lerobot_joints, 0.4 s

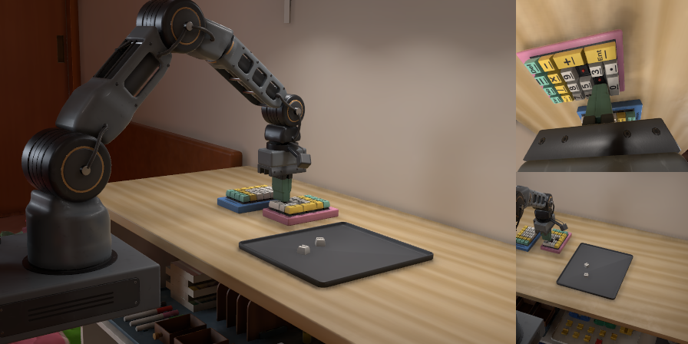R joints -9 37 90 0 53 98, 562 75 48, 0 0 -100, -100 -1 0, 0. Torso joints 374. Base. Camera -307 -1103 407, 55 81 -21, 83 -56 2
{"j1.pos": -8.6, "j2.pos": 36.7, "j3.pos": 89.9, "j4.pos": -0.2, "j5.pos": 53.3, "j6.pos": 97.9, "grip.pos": 0, "t1.pos": 374.4, "forward.pos": 0.0, "left.pos": 0.0, "turn_left.pos": 0.0}

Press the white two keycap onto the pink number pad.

{"j1.pos": -5.9, "j2.pos": 32.6, "j3.pos": 91.9, "j4.pos": -0.2, "j5.pos": 55.4, "j6.pos": 99.1, "grip.pos": 26, "t1.pos": 374.6, "forward.pos": 0.0, "left.pos": 0.0, "turn_left.pos": 0.0}
